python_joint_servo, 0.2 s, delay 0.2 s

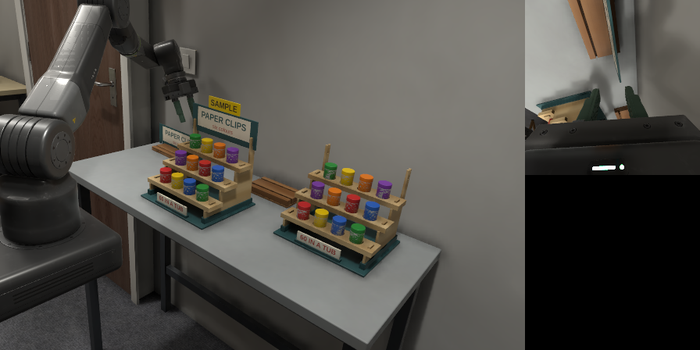R joints -35 60 49 -22 83 -42, 669 253 980, 7 -40 -91, 99 -11 12, 40. Torso joints 486. Base. Camera -241 -808 1358, 73 57 -38, 64 -76 9
arm.servo_j([-0.611, 1.047, 0.847, -0.377, 1.443, -0.741])
arm.gripper.move(0.040)
torso.move(0.486)
base.move(0.000, 0.000, 0.000)

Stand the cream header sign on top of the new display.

arm.servo_j([-0.678, 1.082, 0.854, -0.396, 1.410, -0.735])
